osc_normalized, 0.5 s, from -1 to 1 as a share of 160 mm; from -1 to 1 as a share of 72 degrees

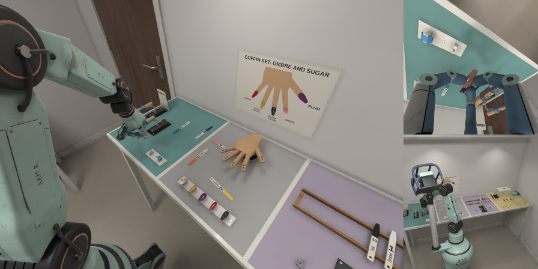R 336 301 944, 21 16 -96, -3 99 16, 13, tips 0 -17 133, 11 7 132, -12 7 132. Base. Camera 116 -322 1449, 51 55 -66, 70 -71 -6

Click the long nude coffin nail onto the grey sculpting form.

[0.122, 0.456, 0.052, -0.017, 0.031, 0.007, 1.00, 0.000, 0.000, 0.000, 0.000, 0.000, 0.000, 0.000, 0.000, 0.000, 0.000, 0.000, 0.000]
